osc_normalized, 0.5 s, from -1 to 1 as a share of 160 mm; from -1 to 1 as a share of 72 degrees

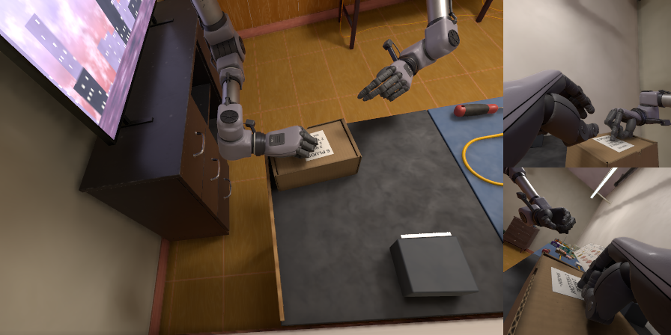R 345 12 100, 2 67 -74, 16 73 67, 0, tips 21 44 80, 20 48 125, 5 43 75, -11 40 66, -27 38 60. L 257 168 169, 29 -89 -34, -68 5 -73, 16, tips 15 -31 124, 22 -63 125, 5 -63 125, -11 -40 66, -27 -38 60. Base. Camera 765 -69 700, -54 -13 -83, 8 98 -20

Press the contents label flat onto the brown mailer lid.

[-0.042, -0.006, 0.072, 0.000, 0.000, 0.000, 1.00, 0.000, 0.000, 0.000, 0.001, 0.007, 0.001, 0.000, 0.000, 0.000, 0.000, 0.000, 0.000, 0.000, 0.000, 0.000, 0.002, 0.004, 0.000, 0.000, 0.000, 0.000, 0.66, 0.000, 0.000, 0.000, 0.000, 0.000, 0.000, 0.000, 0.000, 0.000, 0.000, 0.000, 0.000, 0.000, 0.000, 0.000, 0.000, 0.000, 0.000]
